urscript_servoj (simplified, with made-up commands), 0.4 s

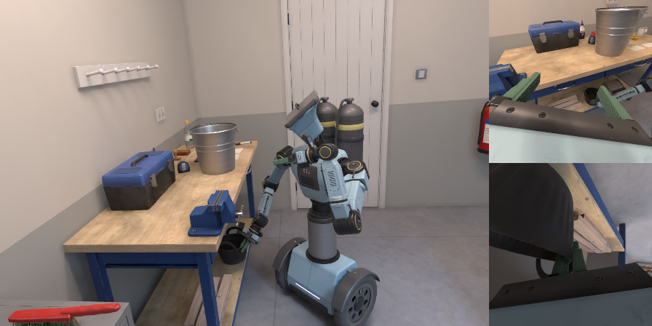R joints -15 43 -31 105 -20 -42 42, 355 -319 419, 72 -9 -69, -23 91 -35, 8. L joints 63 27 -6 128 -93 89 -2, 372 105 1061, 41 -87 -27, -90 -34 -26, 110. Torso joints 39. Camera 1296 1116 1506, -55 -78 -30, -79 60 -9
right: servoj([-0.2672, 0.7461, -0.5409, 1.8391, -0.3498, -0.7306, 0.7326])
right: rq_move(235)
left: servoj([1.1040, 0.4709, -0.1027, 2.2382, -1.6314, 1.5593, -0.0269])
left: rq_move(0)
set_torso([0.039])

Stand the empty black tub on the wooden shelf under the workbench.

right: servoj([-0.2947, 0.7922, -0.4595, 1.6485, -0.3637, -0.5305, 0.7851])
right: rq_move(255)
left: servoj([1.1028, 0.4715, -0.1019, 2.2394, -1.6312, 1.5591, -0.0270])
